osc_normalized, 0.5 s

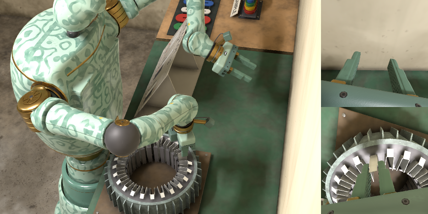R 427 -46 135, -2 1 -100, 60 -80 -2, 14. L 565 245 269, 90 4 -43, -1 -99 -11, 50. Base. Camera 824 -1024 1448, -30 63 -72, 93 37 -6

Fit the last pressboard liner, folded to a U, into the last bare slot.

[-0.003, 0.004, -0.067, -0.001, -0.006, -0.001, 0.47, 0.000, 0.000, 0.000, 0.000, 0.000, 0.000, 0.10, 0.000, 0.000, 0.000]
